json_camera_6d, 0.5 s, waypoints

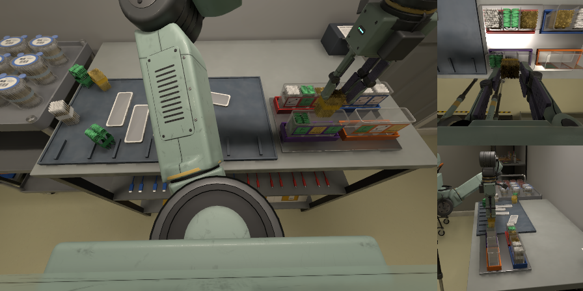R 262 -119 369, -1 50 87, 100 -2 2, 38. Base. Head -1 60. Camera 433, 0 -50 -87
{"arm": {"position": [0.262, -0.119, 0.369], "rotation": [-0.022, -0.866, 0.500, 1.000, -0.016, 0.017], "gripper": 0.038}, "base": [0.000, 0.000, 0.000], "head": [-0.019, 1.046]}

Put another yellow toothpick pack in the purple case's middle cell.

{"arm": {"position": [0.264, -0.106, 0.384], "rotation": [-0.021, -0.866, 0.499, 1.000, -0.019, 0.008], "gripper": 0.036}, "base": [0.000, 0.000, 0.000], "head": [-0.019, 1.046]}
